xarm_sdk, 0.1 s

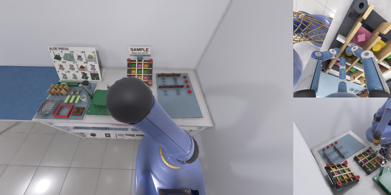R 311 238 60, -5 -1 -100, 100 -1 -5, 22, tips 0 -16 146, 18 10 147, -18 12 147. Base. Head 1 57. Camera 10 153 734, 54 1 -84, 2 -100 0
arm.set_servo_cartesian([311.1, 238.2, 59.7, -177.4, 0.7, 89.7])
arm.set_gripper_position(133)
arm.move_thumb(0.0, -15.7, 146.2)
arm.move_index(17.8, 9.7, 147.1)
arm.move_middle(-17.7, 12.0, 146.9)
base.move(0.0, 0.0, 0.0)
head.move(1.4, 57.0)

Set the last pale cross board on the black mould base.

arm.set_servo_cartesian([327.1, 227.3, 78.2, -177.3, 0.8, 89.7])
arm.set_gripper_position(120)
arm.move_thumb(0.0, -15.8, 146.2)
arm.move_index(16.2, 9.2, 147.6)
arm.move_middle(-15.1, 10.0, 146.9)
base.move(0.1, -0.2, 0.0)
